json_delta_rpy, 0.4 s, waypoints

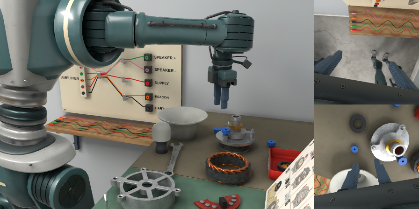R 484 -371 132, 0 0 -100, -64 -77 0, 35. L 442 372 252, 0 0 -100, 0 -100 0, 110. Base. Camera -543 -737 481, 81 49 -31, 51 -86 -2

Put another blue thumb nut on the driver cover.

{"right": {"position": {"x": 37.3, "y": 21.4, "z": -69.3}, "rotation": {"roll": -0.2, "pitch": -0.4, "yaw": 15.2}}, "left": {"position": {"x": 0.0, "y": 0.1, "z": -0.6}, "rotation": {"roll": -0.1, "pitch": 0.0, "yaw": 0.0}}, "base": {"forward": -0.1, "left": 0.1, "turn_left": 0.0}}
